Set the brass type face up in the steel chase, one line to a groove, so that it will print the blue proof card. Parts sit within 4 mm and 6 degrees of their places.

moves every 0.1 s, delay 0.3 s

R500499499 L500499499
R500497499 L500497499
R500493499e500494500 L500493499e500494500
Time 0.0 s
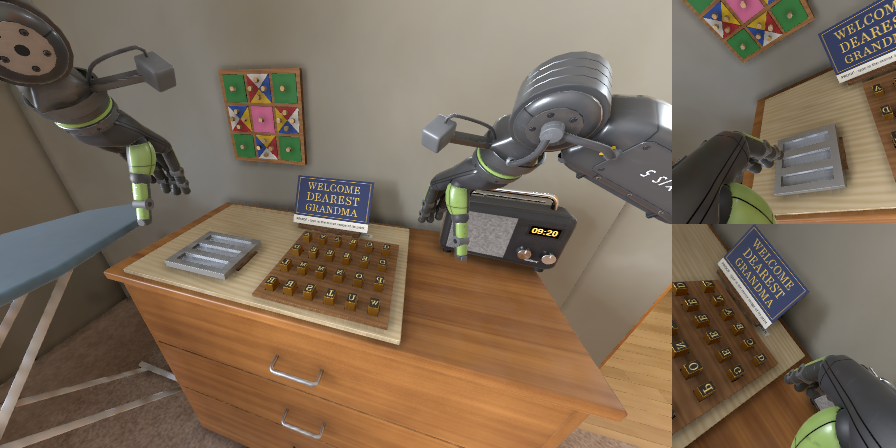C528 R544550338501600500488500599096t515488623i521606624m504606625r487607622l472604602e611535289 L431537340500600500512500401096t515512623i521394624m504394625r487393622l472396602e387527270 E493528

R500486499e500487500 L500486498e499487500
R500480498e501481500 L500480498e499481500
R500476498e500477500 L500476499e500477500
R500472499e499475500 L500472499e502475500
R500472499e498476500 L500473499e502476500
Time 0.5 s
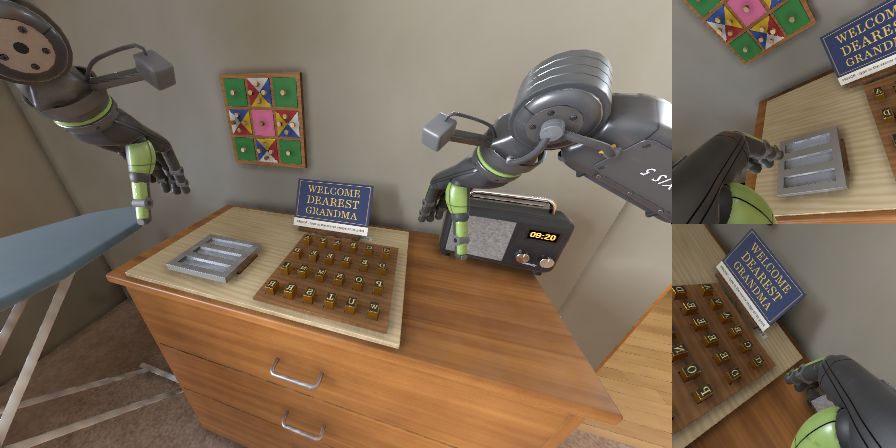C528 R544550338501600500488500599096t515488623i521606624m504606625r487607622l472604602e611535289 L431537340500600500512500401096t515512623i521394624m504394625r487393622l472396602e387527270 E493528

R500476499e499479501 L500476499e501479500
R500478499e500480501 L500478499e500480501
R500479499e500479500 L500478499e500479500
R500480499e501479500 L500480498e499480500
R500478498e500479500 L500478498e500479500
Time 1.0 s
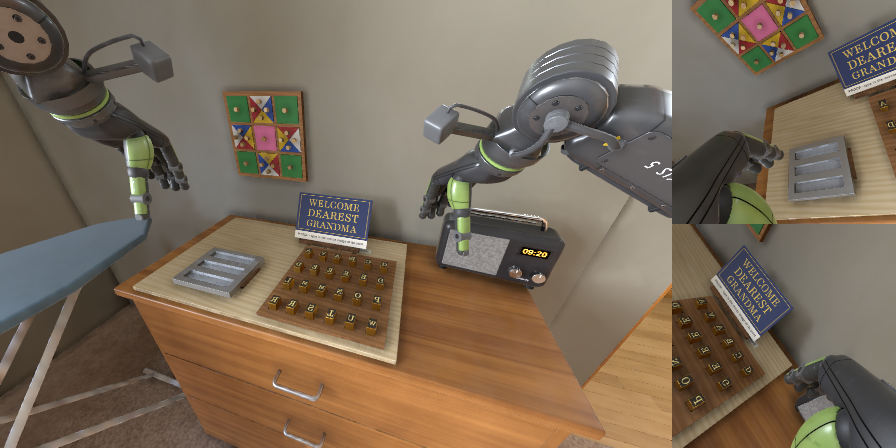C528 R544548338501600500488500599096t515488623i521606624m504606625r487607622l472604602e611534289 L431535340500600500513500401096t515512623i521394624m504394625r487393622l472396602e387526270 E493528

R499477498e500479500 L500477499e500479500
R499478499e500479500 L500478499e500479500
R500478499e500479500 L500479499e500479500
R500479499e500480500 L500479499e500480500
R500480499e500481500 L500480498e500481500
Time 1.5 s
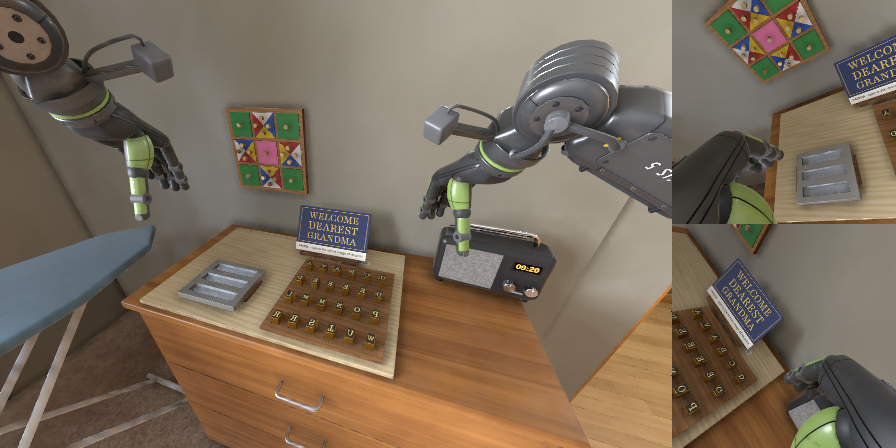C528 R544548337501600500488500599096t515488623i521606624m504606625r487607622l472604602e611534289 L431535340500600500512500401096t515512623i521394624m504394625r487393622l472396602e387526270 E493528

R500480499e500481500 L500480498e500481500
R500481499e501482500 L499481499e499482500
R500485498e502483500 L500485499e498483500
R500492498e502489500 L500492499e498489500
R500497499
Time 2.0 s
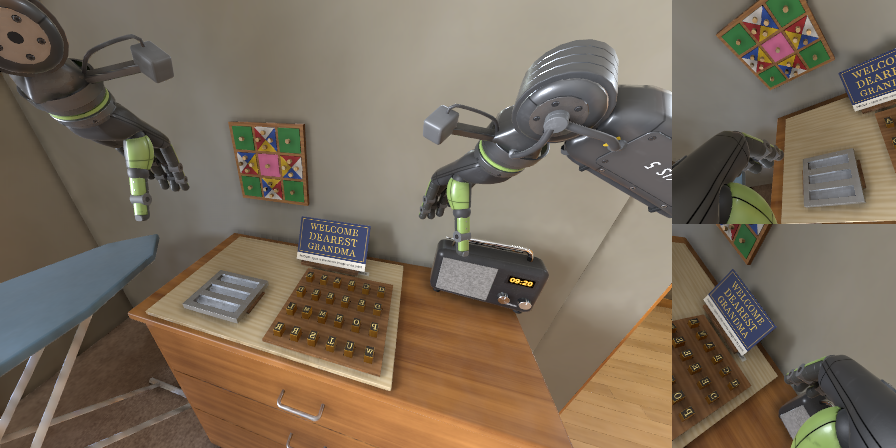C528 R544548337501600500488500599096t515488623i521606624m504606625r487607622l472604602e611534289 L431535340500600500512500401096t515512623i521394624m504394625r487393622l472396602e387526270 E493528

hold
hold
hold
hold
B501502497
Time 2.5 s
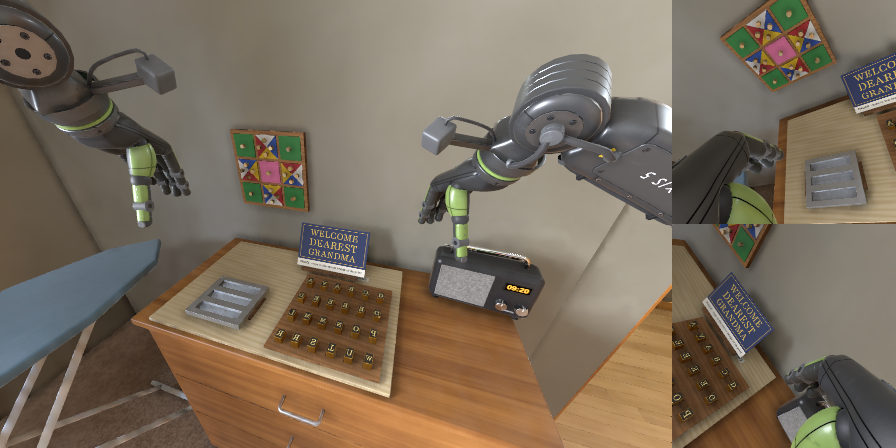C528 R544550337501600500488500599096t515488623i521606624m504606625r487607622l472604602e611535288 L431537339500600500513500401096t515512623i521394624m504394625r487393622l472396602e386527269 E493528

B502509487
B505519472
B509529458
B512538447
B514545437
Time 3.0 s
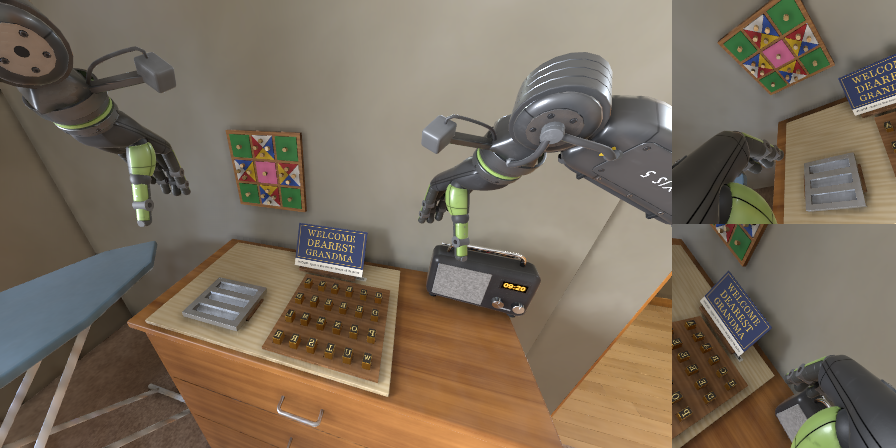C528 R544550338500600500488500599096t515488623i521606624m504606625r487607622l472604602e609535289 L431537340499600500512500401096t515512623i521394624m504394625r487393622l472396602e385527270 E493528

B516549430
B517550426
B517550426
B516548429
B515545434
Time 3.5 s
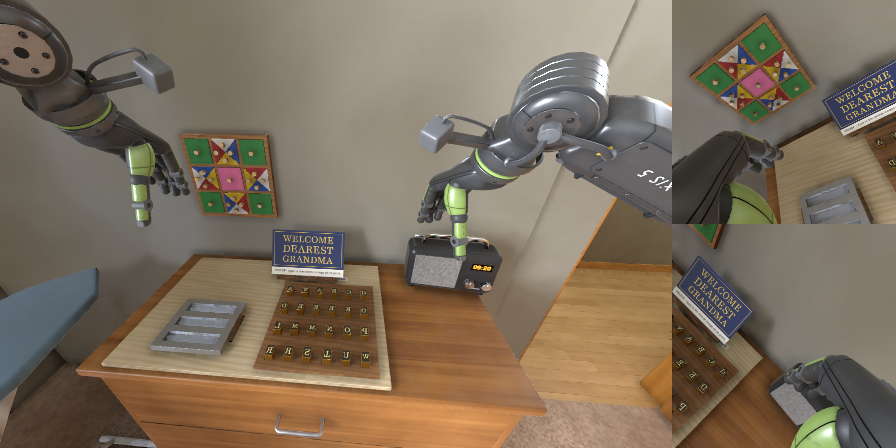C528 R544550338501600500488500599096t515488623i521606624m504606625r487607622l472604602e612535289 L431537340500600500513500401096t515512623i521394624m504394625r487393622l472396602e387527270 E493528

B512539442
B510532453
B507523467
B504514481
hold
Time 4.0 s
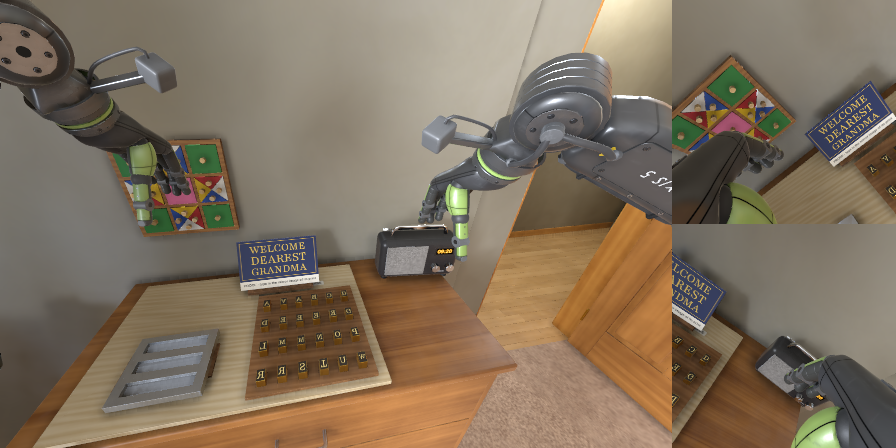C528 R544550337501600500488500599096t515488623i521606624m504606625r487607622l472604602e613535288 L432537340500600500513499401096t515512623i521394624m504394625r487393622l472396602e388527269 E493528

hold
hold
hold
hold
E501500
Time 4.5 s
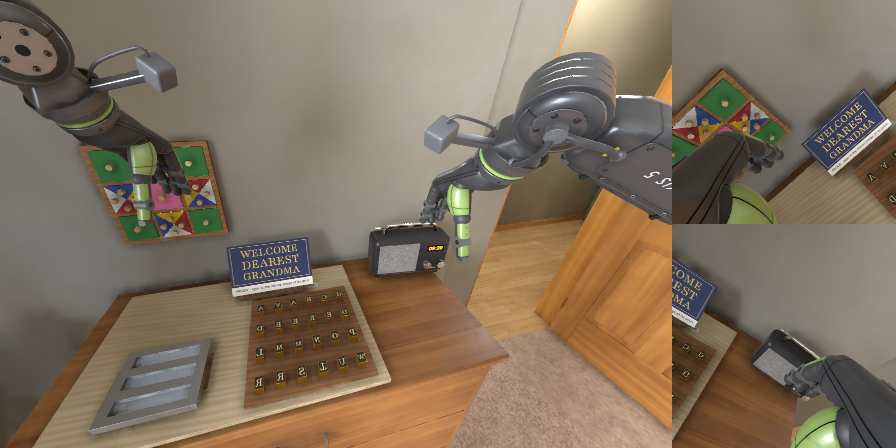C528 R544550337500600500488500599096t515488623i521606624m504606625r487607622l472604602e611535288 L432537339500600500512500401096t515512623i521394624m504394625r487393622l472396602e386526269 E493528

E515508
E542523
E574541
E596553
E599554
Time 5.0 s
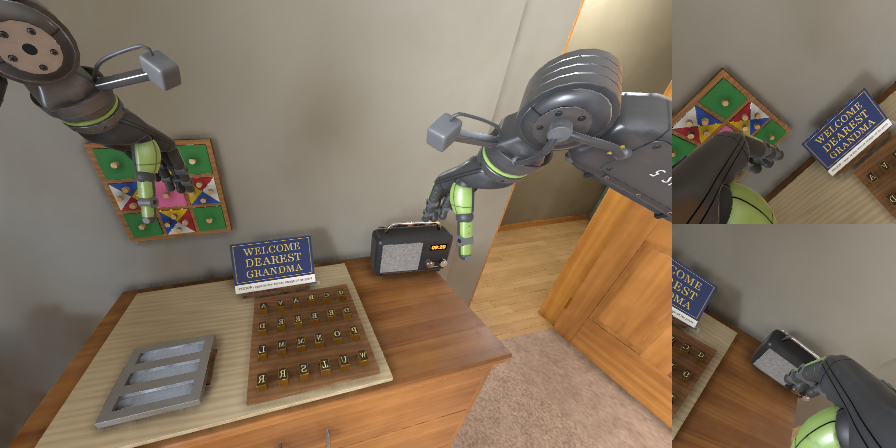C530 R550550335501600500494500600096t515488623i521606624m504606625r487607622l472604602e615534282 L438537343500600500507500400096t515512623i521394624m504394625r487393622l472396602e389526276 E497530

E580544
hold
hold
hold
hold
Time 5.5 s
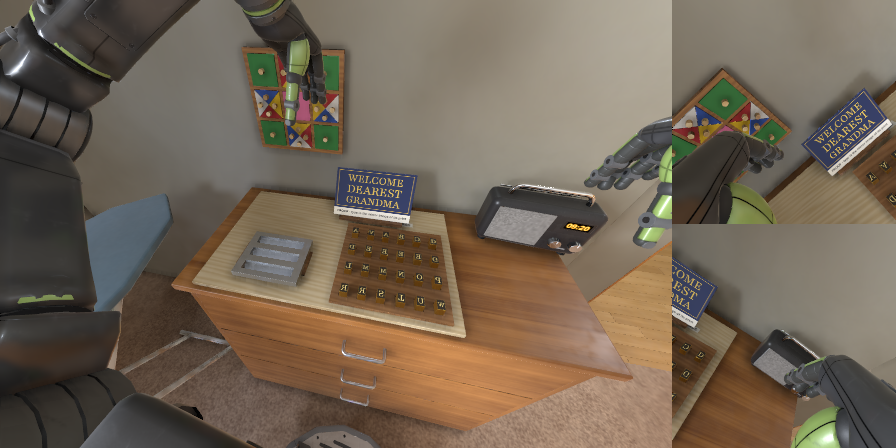C544 R591544305500600499538500593096t515488623i521606624m504606625r487607622l472604602e627529230 L493531361500600500463500407096t515512623i521394624m504394625r487393622l472396602e420521321 E522544

hold
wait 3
Li499500500m500513500r500505501
Li497500500m500539491r500528499l501515506
Li495500500m501556468r501560478l505546502
Li495500500m502544454r502557452l507562477
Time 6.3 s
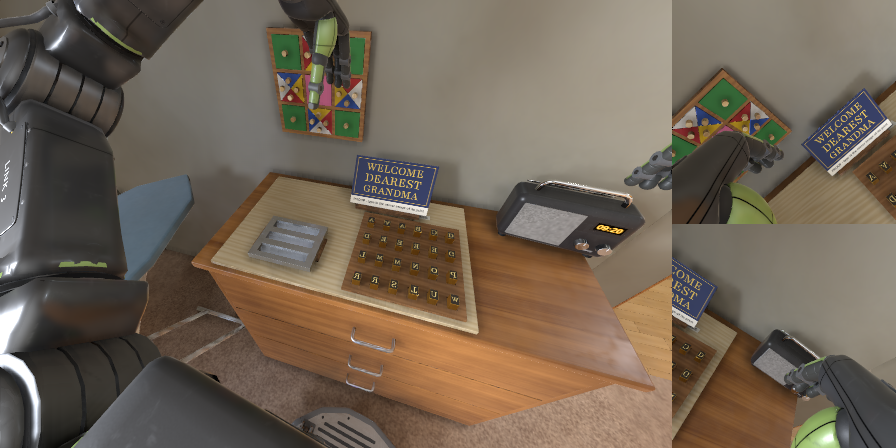C545 R593544303500600499540500592096t515488623i521606624m504606625r487607622l472604602e626529227 L497531362500600500461500408096t515512623i521394624m504397625r488394622l472396602e423521324 E524545

Lm502521461r504531448l506545453
Lm501505481r502506469l503516461
Lm500501494r500500489l500500480
Lr500500498l501500496
Lt500498501i500504501m500500499r500500499l501500497
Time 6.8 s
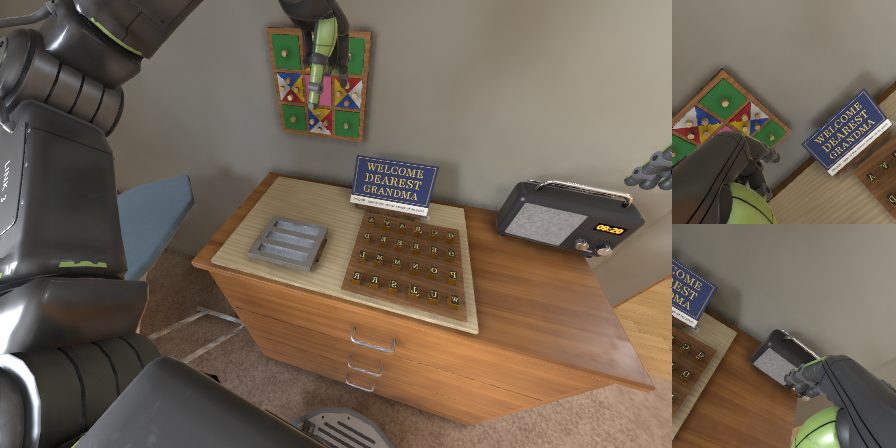C545 R593544303500600499540500592096t515488623i521606624m504606625r487607622l472604602e626529227 L497531362500600500461500408072t515512623i515395624m506456576r490460569l478462566e423521324 E524545

L501500497t500488502i500517502
R500499498 L504501495t500488501i500517501
R501499498 L510504491t500488500i500513500
R502499498 L516507488t500493500i500511500
R504499497 L522511483500499500500i500513500
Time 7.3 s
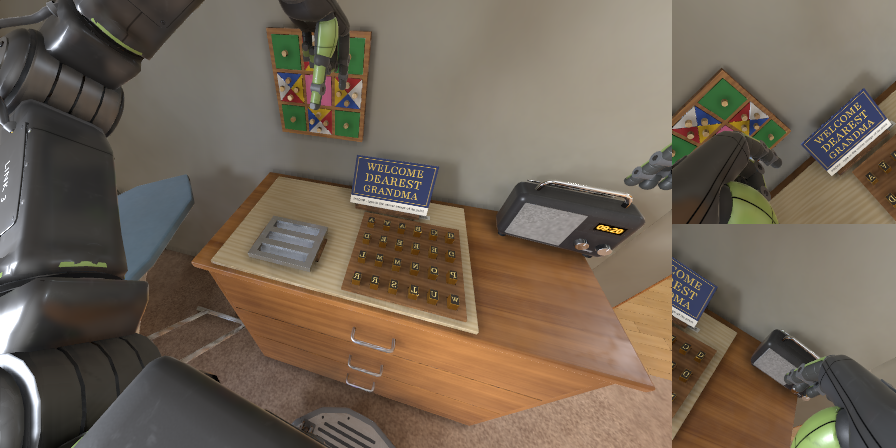C545 R593544303500600499540500592096t515488623i521606624m504606625r487607622l472604602e627529227 L498532361500600500461500408056t515504624i515410626m506457574r490460566l479461560e423521324 E524545

R505499497 L528514479t500496498i500512500
R505499496 L531517477500499500500t500491500i500511500
R505499496 L533518476500498500500t500489500i500505500e523496505
R505499496 L533520475t500488500i500504500e525495504
R506499496 L533520475500499500500t500490500
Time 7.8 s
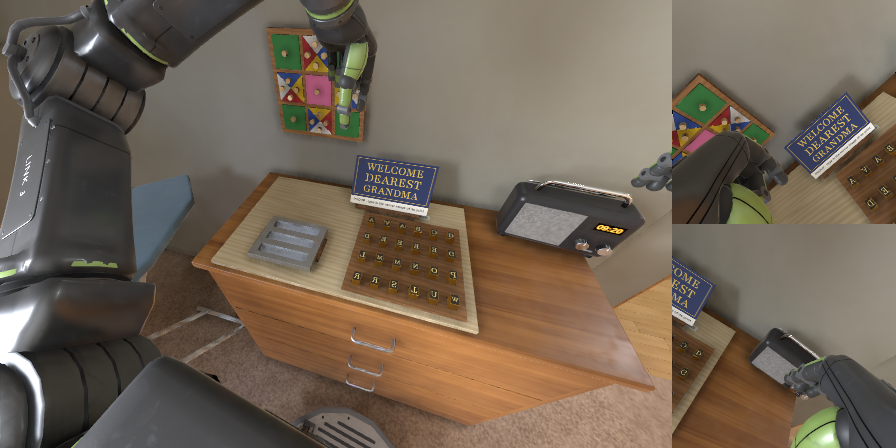C545 R595544302500600499540500592096t515488623i521606624m504606625r487607622l472604602e627530225 L510538352500600500462500408035t515492624i515427625m506457574r490460566l479461560e431520326 E524545

R507499496 L532522476500499500500t500497500
R507498496 L532523477500498499500t500491498i501512497m500500499r500500499l500500498
R507498496 L531524477t500495500i500501500m500500501r499500500l500500499
R506499496 L530525478500499500500t500498500i500499500m500500501r499500500
R506499495 L528527478500499500500t499500501i499494501r500500501l500500501
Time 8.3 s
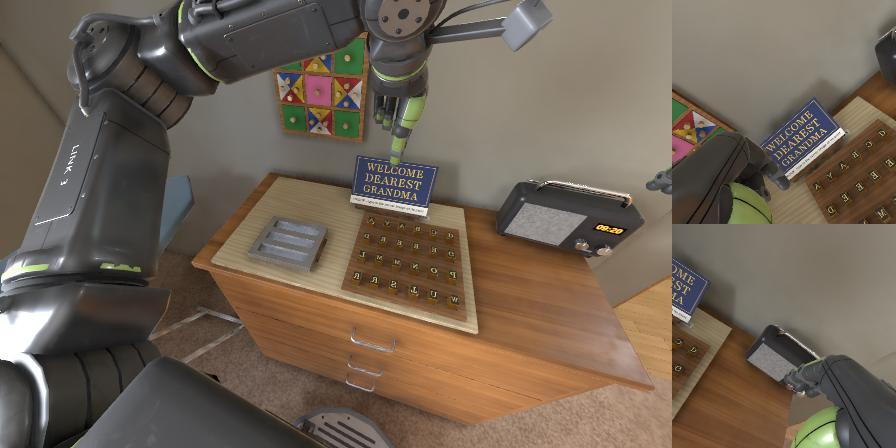C545 R599544300500600499540500592096t515488623i521606624m504606625r487607622l472604602e628531222 L529550340500600500465500406019t515479624i515434625m506457574r490460566l479461560e446519329 E524545

R507499495 L527528479e532504499
R507499496 L527529479500499499500t500499500
R507499496 L526530480500498499500
R507499496 L524533482
R506499496 L522535483500499500500
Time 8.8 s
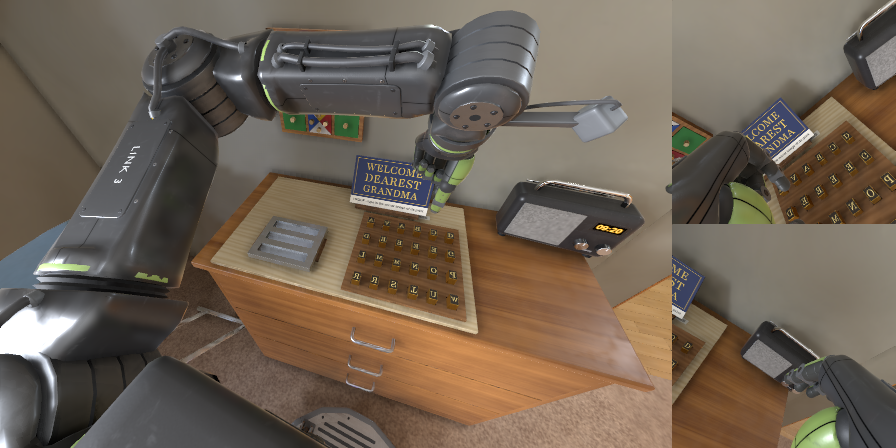C545 R604544298500600499540500592096t515488623i521606624m504606625r487607622l472604602e628533219 L545565328500600500467500406017t515476625i515431625m506457575r490460566l478461560e463522329 E524545

R506498496 L520537485500499500500
R506498496 L518538486
R505498496 L516540487500499499500e525518495
R504499497 L513541489500498499500
R504499497 L509539492
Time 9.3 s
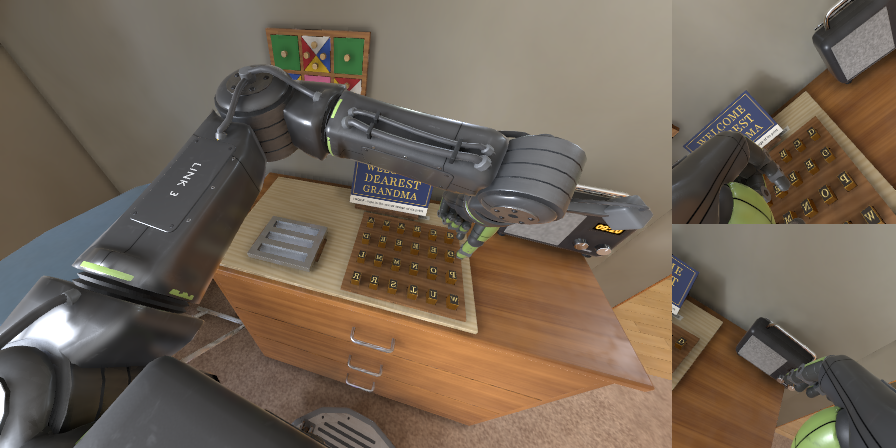C545 R608544296500600499540501592096t515488623i521606624m504606625r487607622l472604602e629534216 L557585320499600500469500405016t515475624i515431625m506457575r490460566l478461560e479531328 E524545

R503498497 L506537495500499500500
R502498498 L503531497
R502499498 L501524498
R501499498 L499516499501499499500e503519501
L499510499e502517501
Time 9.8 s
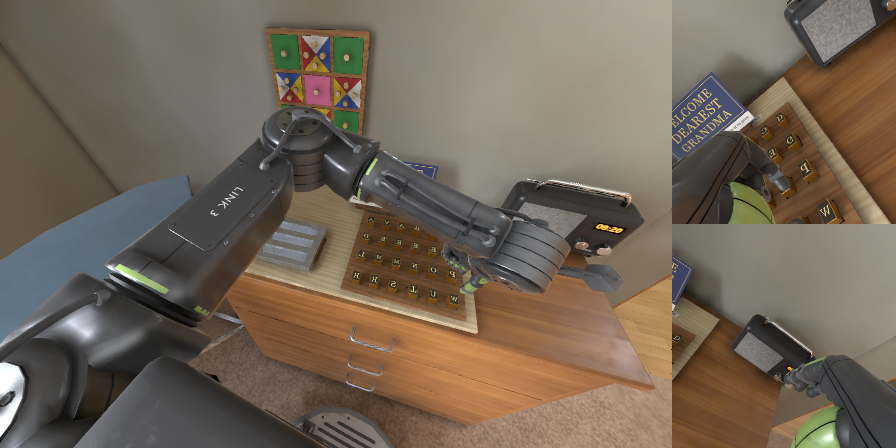C545 R610544295500600499540501592096t515488623i521606624m504606625r487607622l472604602e629535215 L562606316499600500471500404016t515475624i515431625m506457575r490460566l478461560e488541326 E524545

R499498499 L499504499e500510501
hold
L498499500
hold
hold
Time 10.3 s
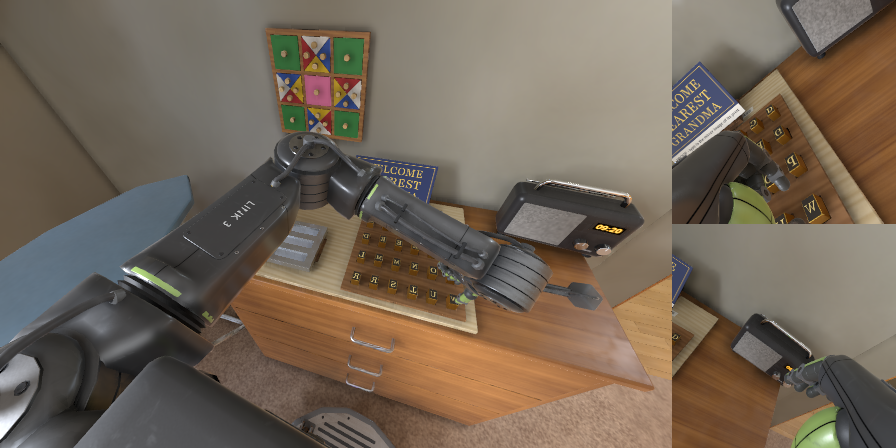C545 R611544295500600499540501592096t515488623i521606624m504606625r487607622l472604602e629535214 L563611316500600500471501404016t515475624i515431625m506457575r490460566l478461560e488548327 E524545

R498499500
hold
R497498499 L498498499
hold
R497498499 L498498499
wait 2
L501503499t500502500i500498500
L502507499e503513499
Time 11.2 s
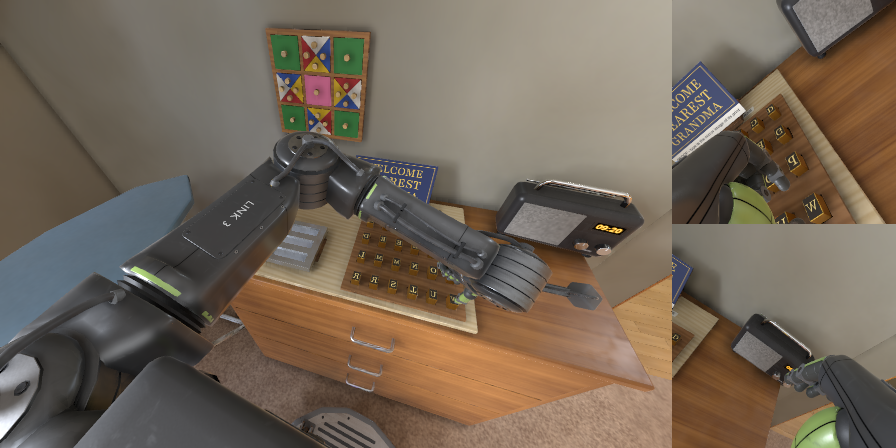C545 R611544295500600499540500592096t515488623i521606624m504606625r487607622l472604602e629535214 L562611316500600501471501404016t515475624i515431625m506457575r490460566l478461560e488548327 E524545

L502512499499500500500t500502500i500498500e503522500
L502514499e503526498
L501514499e501528498
L499514499e500525498
L498513500e500521498
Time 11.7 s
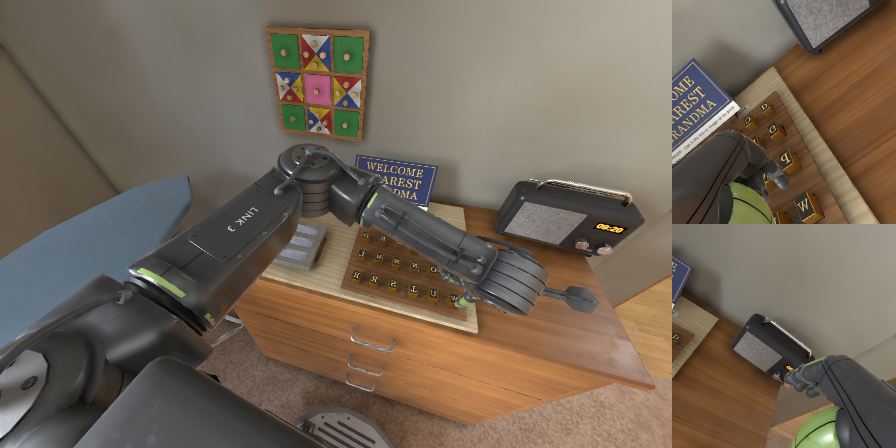C545 R611544295500600499540501592096t515488623i521606624m504606625r487607622l472604602e629535214 L564616316500600500472500404020t515477624i515429625m506457575r490460566l478461560e489555327 E524545

L499507500e500515498
L499503499
hold
hold
Lt500495500i500505500
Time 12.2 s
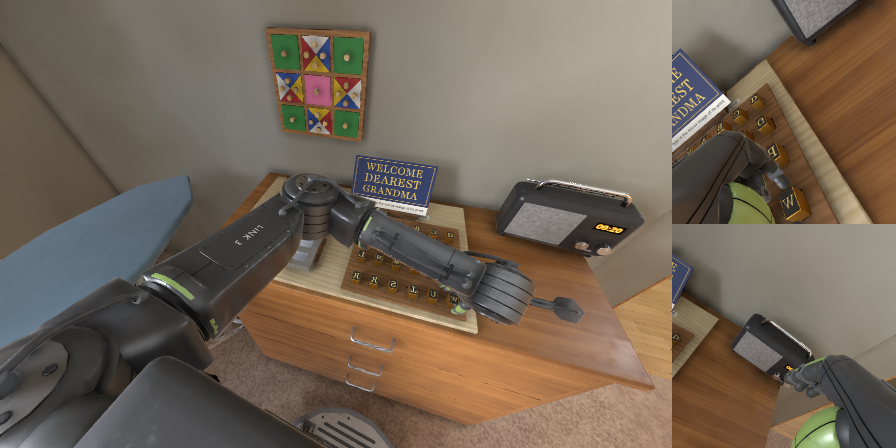C545 R611544295500600499540500592096t515488623i521606624m504606625r487607622l472604602e629535214 L564621315500600500471500404020t515478624i515429625m506457575r490460566l478461560e488565326 E524545

Li500510500
Lt500495500i500507500
Lt500496500i500499500
Lt500496500
Lt500496499i501508498m500500499r500500499l500500499
Lt501490497i502516496m500500497r500500497l501500497
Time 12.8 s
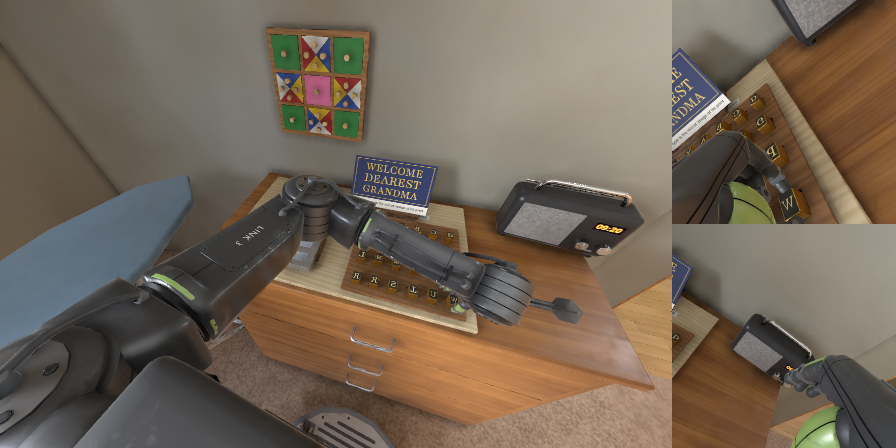C545 R611544295500600499540501592096t515488623i521606624m504606625r487607622l472604602e629535214 L564621315500600500471500404012t515473624i515434626m506457575r490460566l478461560e488565326 E524545

Lt502485495i503520494
Lt501484495m500500497r500500497l501499497
Li502517495m500500497r500500497l501499497
L498493499m500500497r500500497
L498486500t502484495m500500497r500500497l500500498
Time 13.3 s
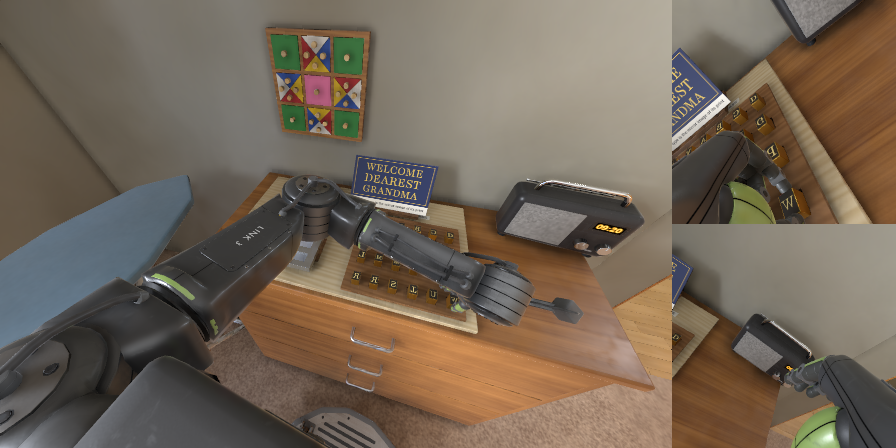C545 R611544295500600499540501592096t515488623i521606624m504606625r487607622l472604602e629535214 L564622315500600500471500404010t515471624i516436625m506457572r490460563l479461557e488565326 E524545

L495477502
L490472506m500500497r500499497l500500498
L482475511
L475482516t501484495m500500497r500499498l500499498
L466491521e466493514
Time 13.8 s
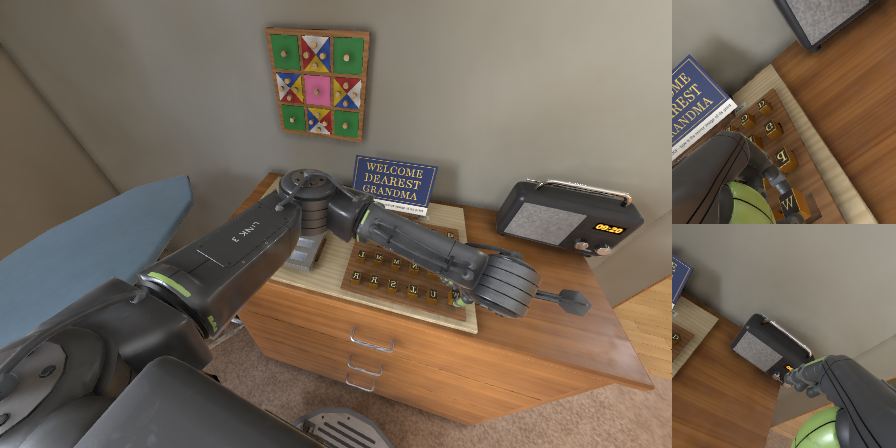C545 R611544295500600499540501592096t515488623i521606624m504606625r487607622l472604602e629535214 L562613317500600500471500404010t515471624i515436625m506456567r490460559l479460553e486561328 E524545

L460496525m500499498r499499499l500499499e459493514
L456499529
L454499530
L453499530m500499499r500499499l500499499
L452499530e445495502
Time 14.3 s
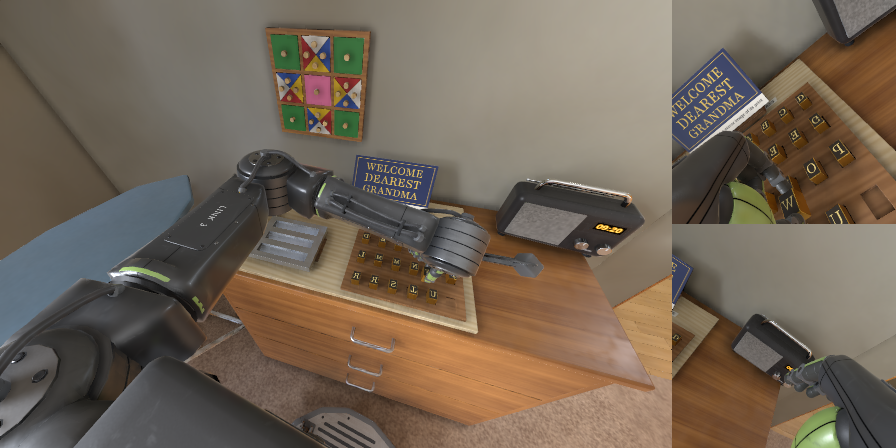C545 R611544295500600499540501592096t515488623i521606624m504606625r487607622l472604602e629535214 L544609328500600500472500404010t515471624i515436625m506456564r490458557l478459551e466557335 E524545

L453499530
L453499531
L453499531
L452499531e448497486
L452499530e451495483
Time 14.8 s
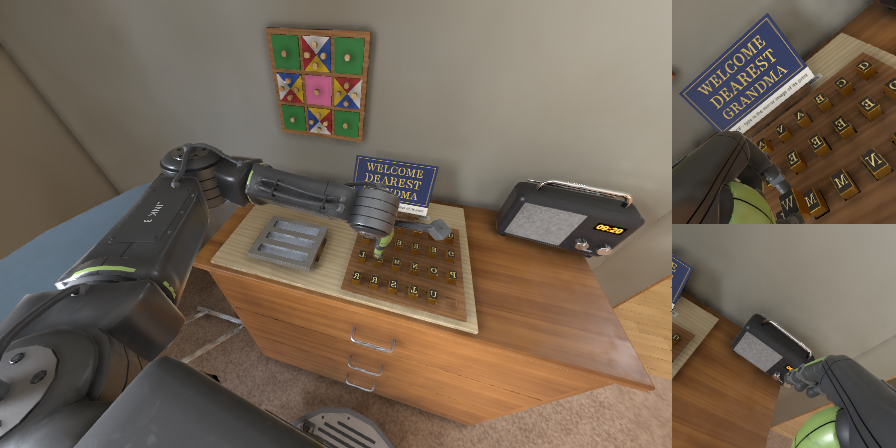C545 R611544294500600499540501592096t515488623i521606624m504606625r487607622l472604602e629535214 L520609345500600499471500404010t515471624i515436625m507455563r490458556l478458550e436556335 E524545

L453499530501500500500
L457500527
L462500524
L469501520
L477502515
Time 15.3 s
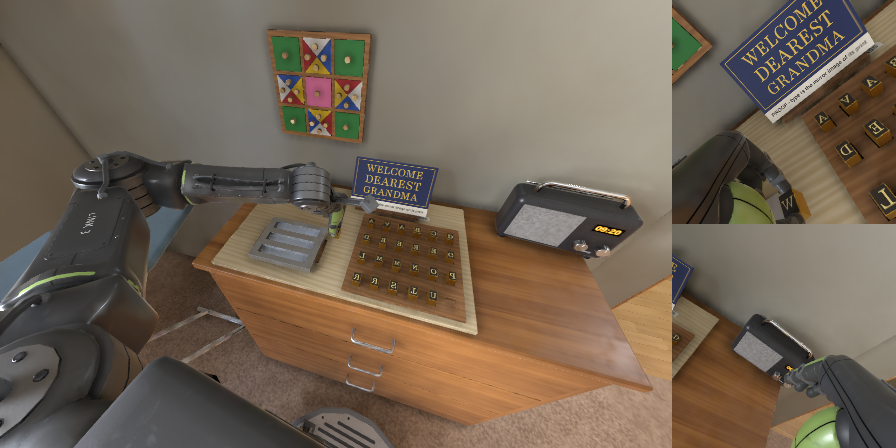C545 R611545295500600499540501592096t515488623i521606624m504606625r487607622l472604602e630536213 L495610361500600500471500404010t515471624i515436625m507455563r490458556l478458550e412556326 E524545

L485503509
L491502505
L496501502
hold
hold
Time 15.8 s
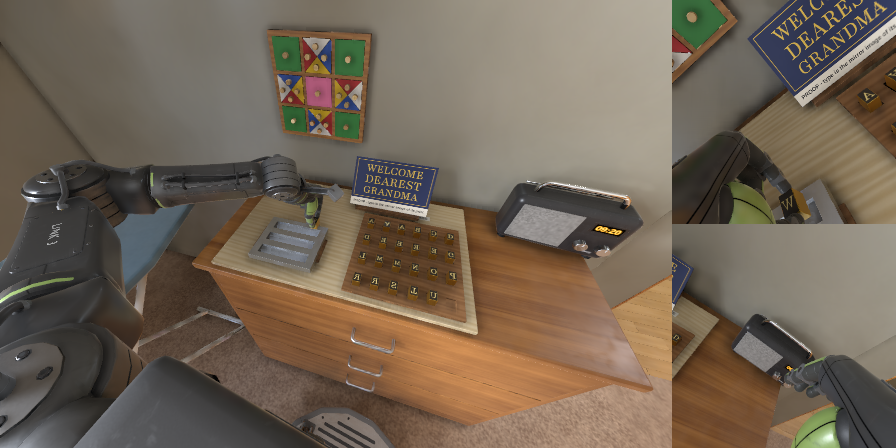C545 R611545295500600499540501592096t515488623i521606624m504606625r487607622l472604602e630536213 L484612368500600500471500404010t515471624i515436625m507455563r490458556l478458550e404557320 E524545

hold
hold
hold
L500498499
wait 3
L500499499
L500501498501501500500
L499502498
L499504499
L499504499
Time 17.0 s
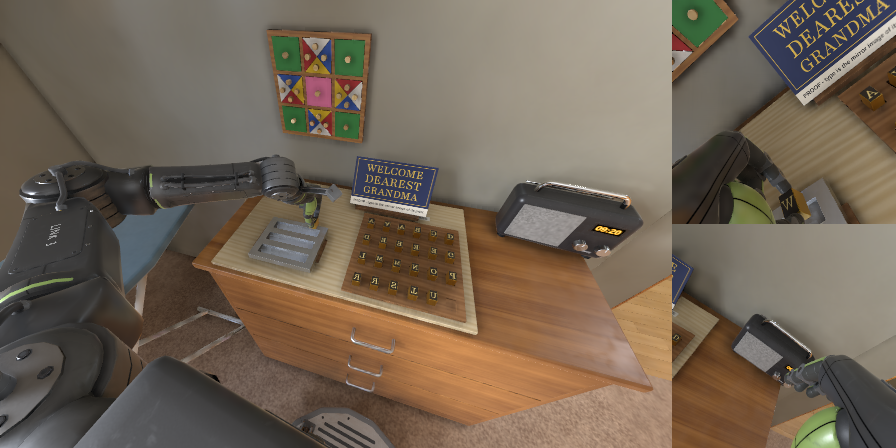C545 R611545295500600499540501592096t515488623i521606624m504606625r487607622l472604602e630536213 L484613368500600500471501404010t515471624i515436625m507455563r490458556l478458550e404557320 E524545

L500505499
L500505499
L500505499
L499504499
L499504499
